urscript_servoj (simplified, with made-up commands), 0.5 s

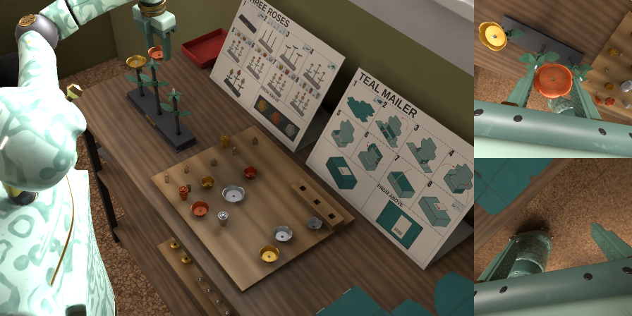R joints 95 57 -77 91 131 -124 77, 521 -355 225, 0 0 -100, 0 -100 0, 110. L joints 95 102 -73 88 137 -129 70, 305 649 262, 0 0 -100, 62 -79 1, 53. Torso joints 296. Base. Camera 312 -566 1127, 11 67 -73, 99 -17 -1
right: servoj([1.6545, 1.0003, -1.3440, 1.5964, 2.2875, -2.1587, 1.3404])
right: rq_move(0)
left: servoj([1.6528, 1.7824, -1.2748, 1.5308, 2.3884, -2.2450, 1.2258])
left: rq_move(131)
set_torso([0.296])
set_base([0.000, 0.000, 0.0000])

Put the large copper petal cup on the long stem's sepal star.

right: servoj([1.6552, 1.0004, -1.3444, 1.5971, 2.2879, -2.1595, 1.3415])
left: servoj([1.6241, 1.7497, -1.2116, 1.3546, 2.3718, -2.3047, 1.2615])
left: rq_move(154)
set_base([0.000, 0.000, 0.0001])
